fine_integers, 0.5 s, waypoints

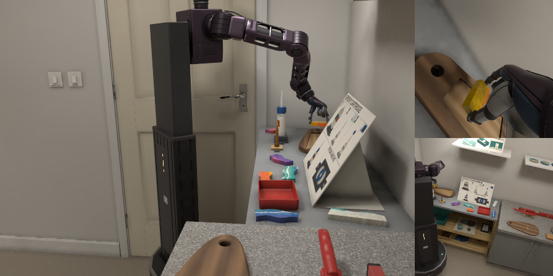R 518 -244 933, -22 -27 -94, 79 -61 -1, 42, tips 13 2 105, 13 76 106, 5 37 53, -9 36 47, -18 35 43. Base. Camera -701 -1571 1330, 42 87 -26, 90 -44 -3
51825,-24386,93251,26471,13067,-4774,4234,1269,162,10485,1257,7572,10591,543,3739,5266,-887,3581,4687,-1826,3471,4311,0,0,0

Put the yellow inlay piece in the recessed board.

51716,-24898,92419,26469,13045,-4693,2789,1295,1373,10567,1372,6363,10645,545,3741,5258,-905,3604,4649,-1766,3388,4377,-13,8,-3
